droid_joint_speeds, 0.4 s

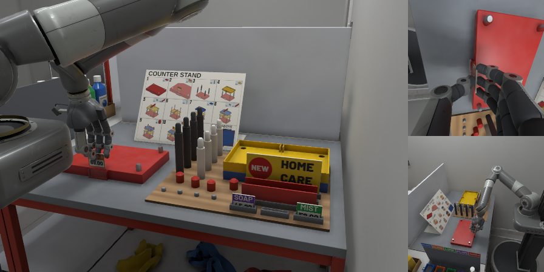R joints 45 71 73 132 -120 75 67, 486 112 91, 20 0 -98, 98 -1 20, 0, tips 0 -12 176, 30 9 178, 0 9 178, -30 10 178. Torso joints 823. Base. Camera -369 -525 491, 90 30 -33, 31 -95 -1

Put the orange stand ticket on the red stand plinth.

[-0.02, 0.04, -0.04, -0.07, 0.06, 0.00, -0.04, 1.00, 0.000, 0.000, 0.000, 0.000, 0.000, 0.000, 0.000, 0.000, 0.000, 0.000, 0.000, 0.000, 0.000, 0.000, 0.000, 0.000]
